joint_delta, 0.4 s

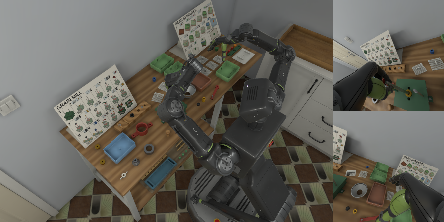R joints 125 73 -87 111 -87 87 -126, 435 -313 316, 4 25 -97, 98 -18 0, 96, tips 15 -12 123, 21 106 124, 4 106 125, -13 107 122, -28 104 102. L joints 124 7 -103 88 87 -97 109, 499 7 249, 4 2 -100, -83 -56 -4, 0, tips 15 -37 124, 16 -56 126, 7 -45 63, -10 -43 56, -22 -41 51. Torso joints 341. Base. Camera -91 690 1287, 40 -43 -81, -75 -67 -1

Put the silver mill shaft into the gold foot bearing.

L492507495524485512512500t503481493i504520492m500500500r500500500l501501500 B500500500
